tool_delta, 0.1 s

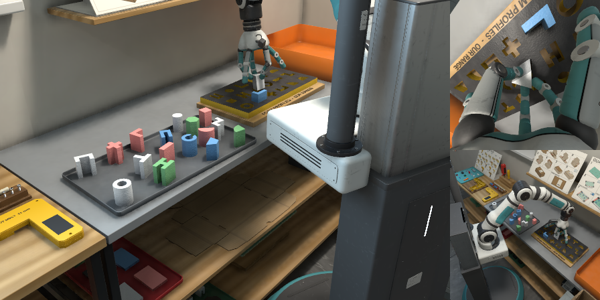R 99 540 1502, 11 98 -14, -75 17 64, 24, tips 0 -19 146, 106 -35 135, 12 16 146, -12 16 147, -105 -34 135. Base. Camera 1410, -1 48 88, 100 2 0

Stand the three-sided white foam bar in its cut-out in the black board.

R500506503500500500496t500501500i500500500m499499499r502499500l499499499 B500500500
